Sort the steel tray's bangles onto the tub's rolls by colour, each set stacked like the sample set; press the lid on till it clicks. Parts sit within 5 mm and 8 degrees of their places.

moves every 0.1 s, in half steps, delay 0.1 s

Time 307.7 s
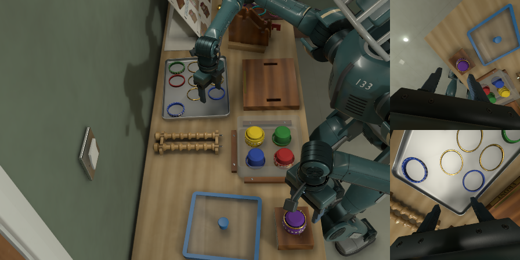C552 R484790520501600500566500575072e526726582 L545746376500600500441500581060e616710363

R430520578
R428520577502502501500
R428520577
R431520576500502500500
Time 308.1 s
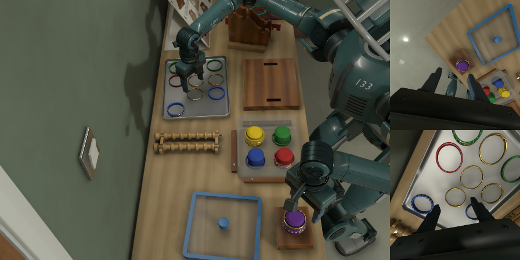C552 R470794536501600500567499575072e526729585 L545746376500600500441500581060e616710363

R437518570e493508492
R444516561e488504484
R461510538
R479504518
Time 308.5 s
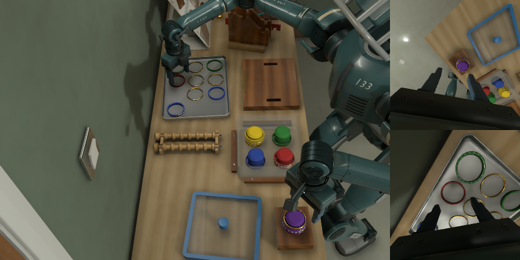C552 R457798551501600500567499574072e524732582 L545747376500600500441500581060e616710363

R492500507
hold
hold
R500502500
hold
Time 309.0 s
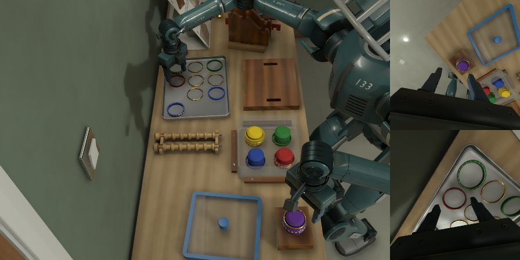C552 R455798552501600500567499574072e524732581 L545746376500600500441500581060e616710363

R500500500
R500502500
R498512499498502499500
R497524501
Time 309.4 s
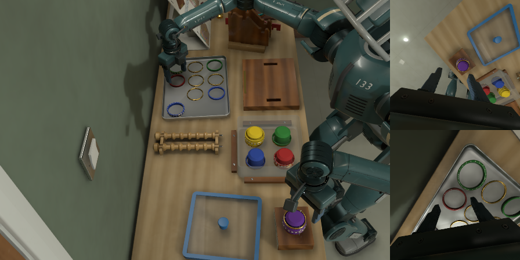C552 R455799552501600500568500574072e523733581 L545746376500600500441500581060e616710363

R497532501499500497500
R498530499
R498520499
R500510500
